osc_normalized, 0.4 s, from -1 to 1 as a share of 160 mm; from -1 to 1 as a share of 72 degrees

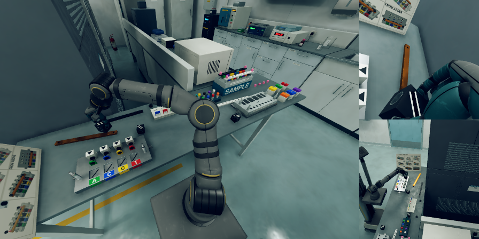R 474 266 202, 1 0 -100, 65 76 0, 22, tips 13 14 105, 12 61 105, 6 37 53. Base. Camera 12 123 583, 62 -31 -72, -45 -89 0

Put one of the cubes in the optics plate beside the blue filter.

[-0.376, 0.178, -0.198, 0.002, -0.002, 0.223, 0.83, 0.000, 0.000, 0.000, 0.000, 0.000, 0.000, 0.000, 0.000, 0.000, 0.000, 0.000, 0.000]
